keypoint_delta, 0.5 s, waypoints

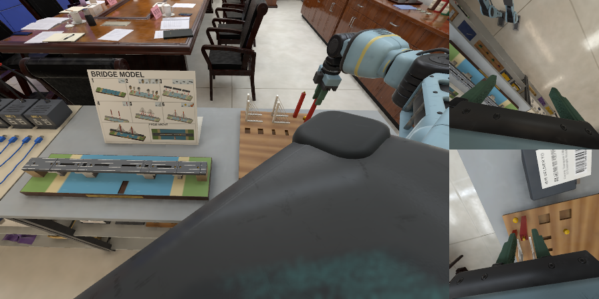R 391 438 627, 1 100 0, -7 0 -100, 32. L -421 212 -30, 0 100 0, -79 0 -62, 110. Base. Head -38 51. Camera 1393, 0 78 63, 100 0 0

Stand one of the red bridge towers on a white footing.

R500526500500499500499499500 L500500500 B500500500
